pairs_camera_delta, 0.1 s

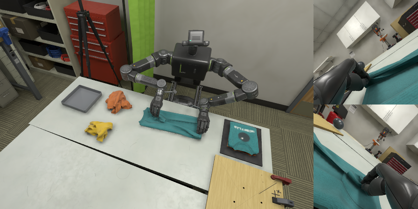R 4 76 1279, -13 92 36, -22 33 -92, 0, tips 14 41 125, 20 52 126, 4 52 125, -13 47 122, -28 49 110. L 277 180 1198, -20 98 0, 15 3 99, 0, tips 12 -47 123, 21 -49 125, 4 -51 127, -13 -47 122, -28 -49 110. Base. Camera 1026, 2 -68 -73

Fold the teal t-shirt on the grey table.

R: position x=+0 y=+1 z=+2 thumb thumb_x=+5 thumb_y=+32 thumb_z=-16 index index_x=-1 index_y=-19 index_z=-9 middle middle_x=+1 middle_y=-9 middle_z=-5 ring ring_x=+0 ring_y=+0 ring_z=+0 little little_x=+0 little_y=+0 little_z=+0 | L: position x=+0 y=+0 z=+1 rotation rx=-0.6 ry=-0.3 rz=+0.2 thumb thumb_x=+6 thumb_y=-26 thumb_z=-14 index index_x=-2 index_y=+17 index_z=-8 middle middle_x=+0 middle_y=+11 middle_z=-6 ring ring_x=+0 ring_y=-1 ring_z=+0 little little_x=+0 little_y=+0 little_z=+0
